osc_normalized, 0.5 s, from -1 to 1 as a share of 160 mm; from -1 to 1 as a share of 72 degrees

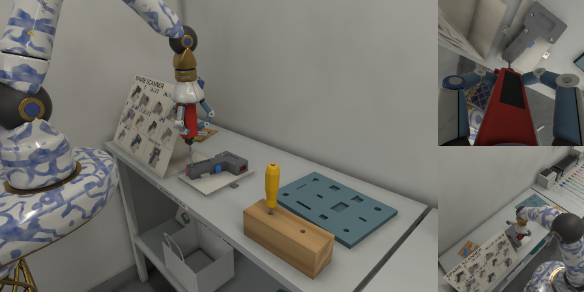R 444 -40 977, -1 2 -100, -1 -100 -2, 44, tips 0 -32 134, 27 11 130, -23 20 132. Base. Camera -13 -743 1303, 57 71 -42, 77 -64 -5

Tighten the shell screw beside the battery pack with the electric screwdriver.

[-0.003, 0.001, 0.046, 0.000, 0.000, 0.000, 0.59, 0.000, 0.000, 0.000, 0.007, -0.004, 0.000, 0.008, 0.005, -0.001, 0.000, 0.000, 0.000]
